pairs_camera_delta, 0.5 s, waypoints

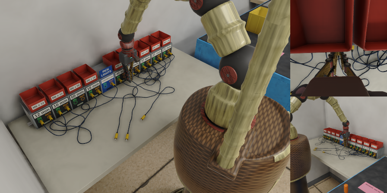R -90 -110 1349, 2 74 67, 74 -46 49, 11. Base. Camera 883, -2 -74 -68

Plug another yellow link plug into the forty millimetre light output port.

position x=-2 y=+1 z=+1 rotation rx=+0.1 ry=+0.0 rz=+0.1 grip=-11
